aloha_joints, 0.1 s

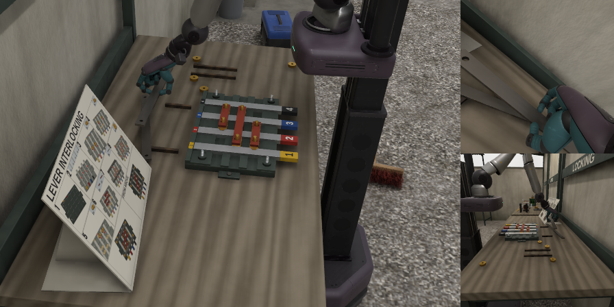R joints -20 51 -8 110 18 -17 0, 555 100 99, 1 0 -100, 100 -4 1, 11, tips 19 28 108, 17 64 109, 6 45 63, -10 43 56, -22 42 51. Torso joints 849. Base. Camera 354 1506 951, -2 -80 -60, -100 -1 5
[-0.345, 0.889, -0.138, 1.920, 0.309, -0.302, 0.006, 0.12, 0.019, 0.028, 0.108, 0.017, 0.064, 0.109, 0.006, 0.045, 0.063, -0.010, 0.043, 0.056, -0.022, 0.042, 0.051, 0.849, 0.000, 0.000, 0.000]

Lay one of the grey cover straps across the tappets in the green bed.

[-0.439, 0.843, -0.143, 2.083, 0.382, -0.409, 0.030, 0.00, 0.019, 0.045, 0.098, 0.022, 0.047, 0.098, 0.006, 0.044, 0.063, -0.010, 0.043, 0.056, -0.021, 0.041, 0.051, 0.849, 0.000, 0.000, 0.000]
